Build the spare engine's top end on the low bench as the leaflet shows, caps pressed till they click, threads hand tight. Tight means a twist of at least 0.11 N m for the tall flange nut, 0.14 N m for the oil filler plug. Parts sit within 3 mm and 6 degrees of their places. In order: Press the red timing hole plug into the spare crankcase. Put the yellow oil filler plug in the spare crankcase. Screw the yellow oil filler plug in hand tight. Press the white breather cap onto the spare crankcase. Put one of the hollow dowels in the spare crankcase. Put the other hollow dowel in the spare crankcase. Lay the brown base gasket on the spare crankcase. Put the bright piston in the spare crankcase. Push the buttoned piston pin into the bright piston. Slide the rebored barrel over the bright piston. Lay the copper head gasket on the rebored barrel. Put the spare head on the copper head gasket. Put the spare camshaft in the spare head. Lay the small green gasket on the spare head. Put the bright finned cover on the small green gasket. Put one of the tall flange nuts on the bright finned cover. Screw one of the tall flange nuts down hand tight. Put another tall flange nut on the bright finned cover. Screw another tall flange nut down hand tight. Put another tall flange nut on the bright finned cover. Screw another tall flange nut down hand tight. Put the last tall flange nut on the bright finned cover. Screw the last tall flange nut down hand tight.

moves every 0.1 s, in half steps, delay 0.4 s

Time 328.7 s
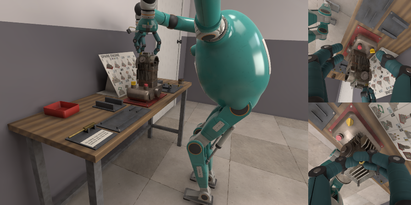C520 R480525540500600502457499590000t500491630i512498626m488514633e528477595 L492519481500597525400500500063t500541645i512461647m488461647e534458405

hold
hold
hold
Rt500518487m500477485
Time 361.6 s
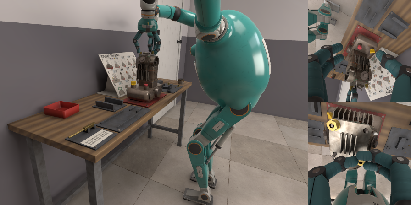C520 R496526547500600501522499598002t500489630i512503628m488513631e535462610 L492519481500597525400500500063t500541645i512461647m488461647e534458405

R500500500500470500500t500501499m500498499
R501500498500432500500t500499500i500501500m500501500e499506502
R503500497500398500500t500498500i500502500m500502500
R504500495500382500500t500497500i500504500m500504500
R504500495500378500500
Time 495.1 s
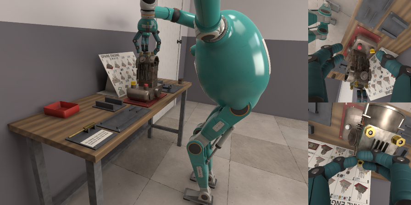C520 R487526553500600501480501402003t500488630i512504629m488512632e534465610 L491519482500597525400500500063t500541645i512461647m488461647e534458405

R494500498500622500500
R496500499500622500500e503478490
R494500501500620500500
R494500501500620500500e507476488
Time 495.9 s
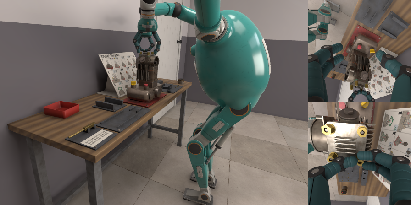C520 R485526552501600501414500551003t500488630i512504629m488512631e536456605 L492519482500597525400500500063t500541645i512461647m488461647e534459405

R499500504500622500500
R499500504500612500500t500504498m500491495
R500500503500572500500
hold
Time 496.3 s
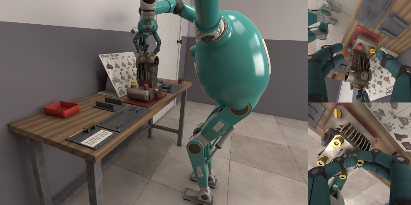C520 R485526553501600501487499599003t500488630i512504629m488512631e537450602 L492519482500597525400500500063t500541645i512461647m488461647e534459405

R500500500502504501500
hold
R498500499500500500500
hold
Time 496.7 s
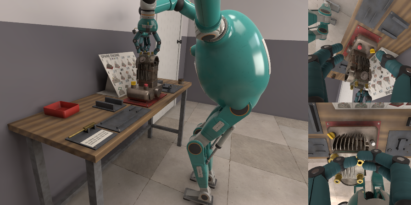C520 R485526553501600501540499592003t500488630i512504629m488512631e538448601 L492519482500597525400500500063t500541645i512461647m488461647e534458405

hold
R498500499500488500500t500503499m500493496
R498500499500470500500t500501500m500498499e498502499
R498500496500434500500t500499500i500501500m500501500
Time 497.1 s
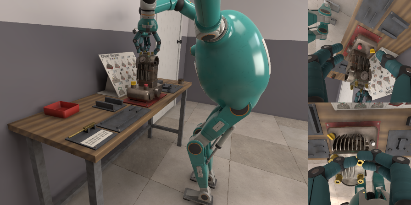C520 R485526553500600501540499592003t500488630i512504629m488512631e538447601 L492519482500597525400500500063t500541645i512461647m488461647e534458405

R499500494500400500500t500498500i500502500m500502500
R501500496500382500500t500496500i500504500m500503500e492524514
R502500494500380500500
R504500495500378500500m500502500e493522512
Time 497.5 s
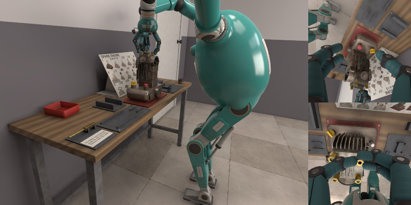C520 R485526553500600501525499597003t500488630i512504629m488512632e538448601 L492519482500597525400500500063t500541645i512461647m488461647e534459405

R505500497500378500500t500500499i500505501m500500499
R506500499500380500500i500505501m500499499
R506504499501380498500i500505501e496522512
R506500499500380500500t500501500i500503501
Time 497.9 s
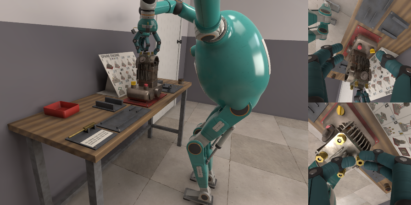C520 R485526552500600501443499582010t500484630i512507628m488515632e537453603 L492519482500597525400500500063t500541645i512461647m488461647e534459405

R507500501500378500500m500499500e497516510
R506500502500378500500
R505500504500380500500
R502500504500380500500e497516507
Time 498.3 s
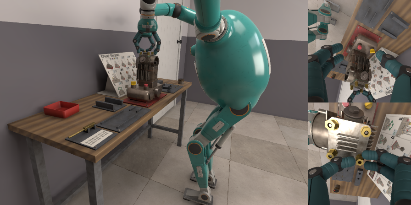C520 R486526551500600501400500497012t500484629i512513630m488515631e535458607 L492519482500597525400500500063t500541645i512461647m488461647e534459405

R503500505501378498500
R502500504501378498500
R501500506500380500500e500516510
R498500506500378500500
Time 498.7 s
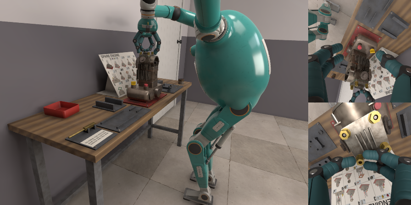C520 R487526552500600501440501420011t500485630i512513630m488514631e535462609 L492519482500597525400500500063t500541645i512461647m488461647e534459405

R498500506500380500500
R496502505500380500500e497514503
R496500505500378500500
R495500503500380500500
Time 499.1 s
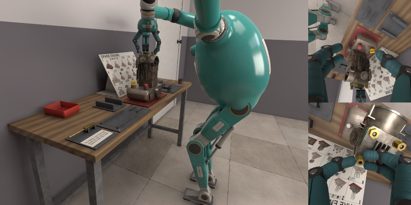C520 R487525553500600501525501403011t500485630i512513630m488514631e534466611 L492519482500597525400500500063t500541645i512461647m488461647e534459405

R494502501500380500500e495510496
R493500499500378500500
R494500498500386500500m500499499
R497500500500430500500
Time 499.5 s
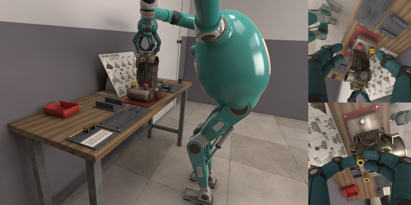C520 R486525554500600501591500458011t500485630i512513630m488514631e533470611 L492519482500597525400500500063t500541645i512461647m488461647e534458405

R500500500500474500500
R500500500
hold
Rt500504500i500496501m500496501
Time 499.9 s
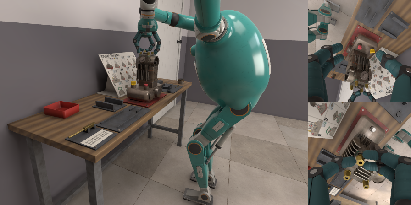C520 R485525554501600501596499529011t500485630i512513630m488514631e533472611 L492519482500597525400500500063t500541645i512461647m488461647e534459405

R500500500499502502500t500505500
R500500500499506502500t500505500i500495500m500500501
R500502500500514500500t500499500i500495500m500501499
R500502500501526498500i500495500
R503502500500562500500t500501499i500499500m500497499e501486498
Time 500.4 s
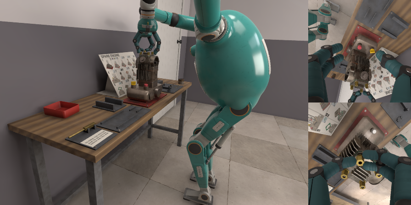C520 R485525554501600501594499533008t500487630i512512631m488513631e533472611 L492519482500597525400500500063t500541645i512461647m488461647e534459405

R504500501502598501500t500504497i500499498m500495498
R506500502500616500500t500507496i500498497m500493497
R506500499500622500500t500507496m500493496e503486500
R505500497500622500500m500493497
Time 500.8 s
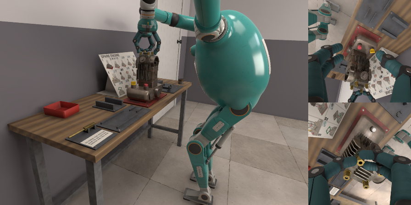C520 R485526554500600501600500509006t500487630i512506631m488514631e533471611 L492519482500597525400500500063t500541645i512461647m488461647e534459405

R505500497500620500500
R504500495500620500500m500492497e504486498
R502500494500622500500t500505497i500499500m500492496
R501500493500622500500e503480493
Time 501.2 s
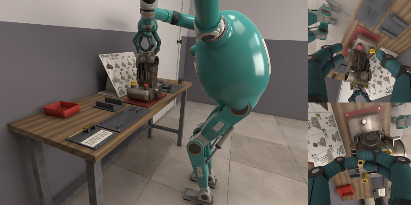C520 R487526554500600502578501438003t500489629i512505628m488513631e534469611 L492519482500597525400500500063t500541645i512461647m488461647e534459405

R501500493498620499500
R498500493500620500500e502484491
R498500493500622500500
R497500495500622500500e503480490
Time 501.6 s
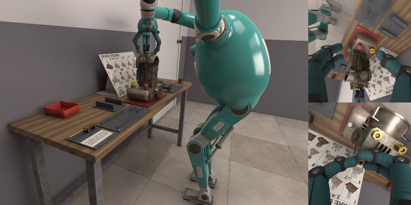C520 R487526553500600502500502400002t500489629i512504628m488513631e534466611 L492519482500597525400500500063t500541645i512461647m488461647e534459405

R495500496500620500500
R494500498500622500500e504476488
R493500499500622500500
R493500499500620500500
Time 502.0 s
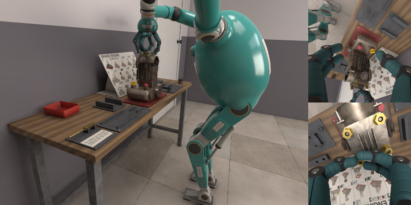C520 R487526552501600501416501446002t500489629i512504628m488513631e535461608 L492519482500597525400500500063t500541645i512461647m488461647e534459405

R493500502502622501500e506480489
R493500502502622501500
R495500503500622500500e509474489
R495500506499620502500
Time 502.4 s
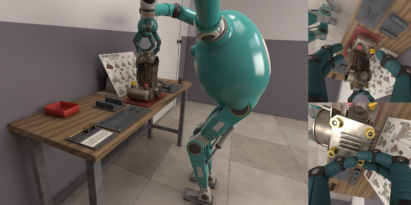C520 R486526551501600501402501521002t500489629i512504628m488513631e535458606 L492519481500597525400500500063t500541645i512461647m488461647e534459405

R495500506500620500500t500506498m500491496
R498500506500622500500e510474488
R499502507500614500500
R499502504500572500500
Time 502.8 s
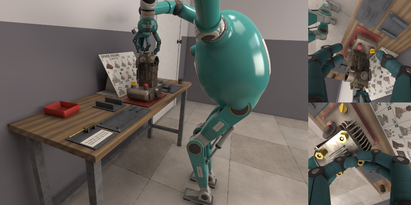C520 R485526552500600501465499594002t500489629i512504628m488513631e537452603 L492519482500597525400500500063t500541645i512461647m488461647e534459405

R500502503
hold
hold
R500502500501488498500t500503499m500495498
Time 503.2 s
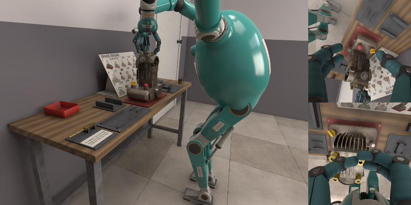C520 R485525553500600500536500593002t500489630i512504628m488513632e538448601 L492519481500597525400500500063t500541645i512461647m488461647e534459405

R500502500501470498500t500500499m500499500
R500502497500434500500t500498500i500502500m500502500e496510505
R501500496500398500500t500497500i500503500m500503500
R502500494500382500500t500496500i500504500m500504500
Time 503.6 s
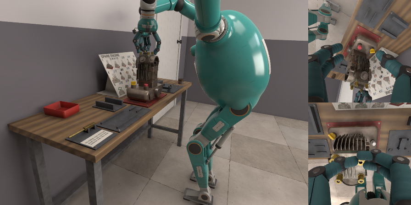C520 R485525553500600501539499592002t500489630i512504628m488513632e538448601 L492519481500597525400500500063t500541645i512461647m488461647e534459405

R502500494500380500500m500502500e494522513
R504500495500380500500i500505501m500499500
R505500497500380500500i500505501m500498499
R504502498500380500500i500505502m500498499e494524513
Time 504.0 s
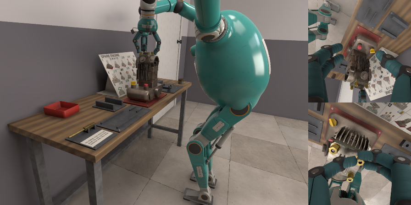C520 R485526552501600501484499599006t500487630i512505628m488515632e537450602 L492519482500597525400500500063t500541645i512461647m488461647e534459405

R506500499500378500500
R507500501500378500500t500501500i500502501e497516510
R506500502500378500500
R505500504500380500500m500499500e498516512
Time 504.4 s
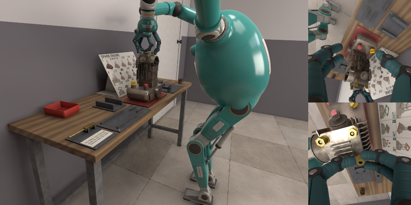C520 R486526552501600501413500550011t500485629i512511629m488515631e536456605 L492519482500597525400500500063t500541645i512461647m488461647e534458405

R503502503498380499500
R503500503500380500500
R503500505500380500500e497516507
R502500507500380500500
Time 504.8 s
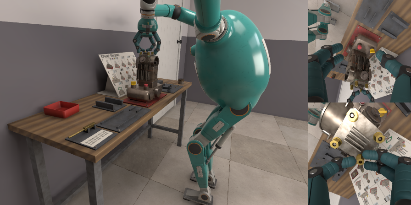C520 R487526552500600501411501453011t500485629i512513630m488514631e535461608 L492519482500597525400500500063t500541645i512461647m488461647e534459405

R501500506500378500500e498514506
R499500504500378500500
R496500505500378500500
R496502505502380501500e497514503
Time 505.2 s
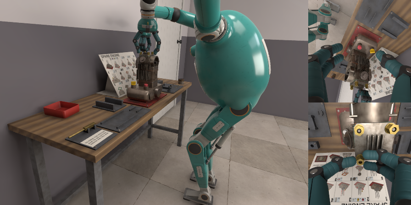C520 R487526553500600501470501405011t500486629i512513630m488514631e534464610 L492519482500597525400500500063t500541645i512461647m488461647e534459405

R496500505502380501500
R495500503500378500500e499510502
R494500501500378500500
R493500499500378500500m500500499
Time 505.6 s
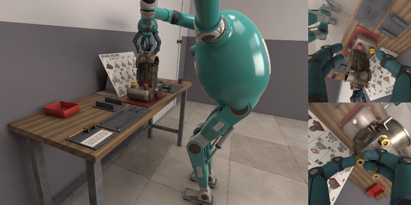C520 R487526554500600501564501423011t500486629i512513630m488514631e534468611 L491519482500597525400500500063t500541645i512461647m488461647e534459405

R494502498500388500500e495508493
R496500499500430500500
R500498500502474501500
R500500500
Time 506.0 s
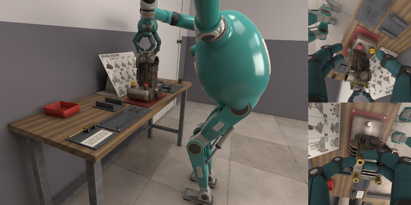C520 R486525554500600501600500491011t500486629i512513630m488514631e533470611 L492519482500597525400500500063t500541645i512461647m488461647e534459405

R500500500500500500500
Rt500504500i500496500m500496500
R500500500500504500500t500505500
R502500501500506500500i500496500m500498500
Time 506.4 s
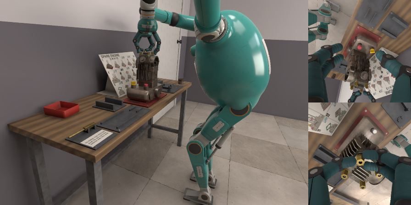C520 R485525554500600501594500534011t500486629i512513630m488514630e533471611 L492519482500597525400500500063t500541645i512461647m488461647e534459405

R502500501500512500500t500499500i500496500m500501500
R502502501500526500500i500496501
R502502501500562500500i500496501
R504502501500598500500t500502499i500500499m500498500
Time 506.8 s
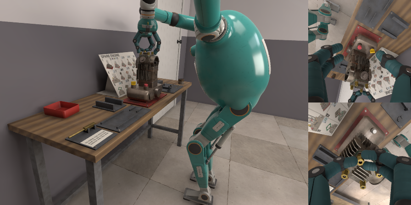C520 R485525554500600501595500532006t500488630i512510630m488513631e533471611 L492519482500597525400500500063t500541645i512461647m488461647e534459405

R506500499500618500500t500505498i500499498m500496498e503486500
R506500499500620500500t500507496i500498497m500493497
R505500497500622500500e506484502
R505502497500622500500i500498499m500493497
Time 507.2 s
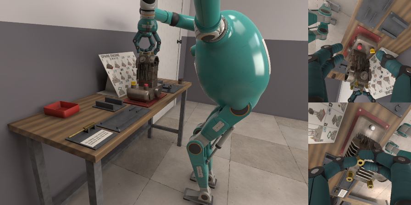C520 R486526554500600501599500489006t500487630i512506631m488514631e533471611 L492519482500597525400500500063t500541645i512461647m488461647e534459405

R504500495500620500500t500506497e503486497
R502500494500620500500
R501500493500622500500i500499500e502480491
R501500493500622500500
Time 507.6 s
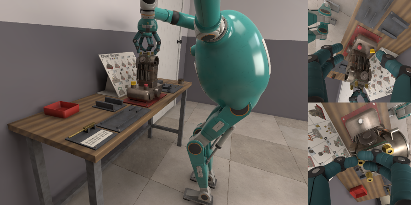C520 R487526554500600501562501422003t500489629i512504628m488513631e534469611 L492519482500597525400500500063t500541645i512461647m488461647e534459405

R498500493499620502500
R497500495499620502500e502482491
R495500493500620500500
R494500495500622500500i500499500m500492497e501480486
